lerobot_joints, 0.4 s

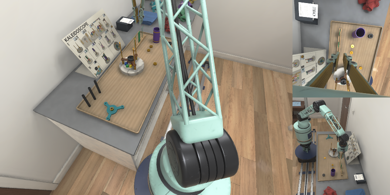R joints 26 48 68 1 65 35, 880 -411 225, -2 2 -100, -88 -48 1, 18. Torso joints 79. Base. Camera 37 166 718, 46 -35 -82, -61 -79 0
{"j1.pos": 26.0, "j2.pos": 47.8, "j3.pos": 68.5, "j4.pos": 0.5, "j5.pos": 65.2, "j6.pos": 35.4, "grip.pos": 10, "t1.pos": 79.5, "forward.pos": 0.0, "left.pos": 0.0, "turn_left.pos": 0.0}

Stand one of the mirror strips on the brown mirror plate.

{"j1.pos": 28.0, "j2.pos": 58.2, "j3.pos": 51.9, "j4.pos": 0.1, "j5.pos": 69.7, "j6.pos": 31.6, "grip.pos": 10, "t1.pos": 79.5, "forward.pos": -0.2, "left.pos": 0.0, "turn_left.pos": 0.0}
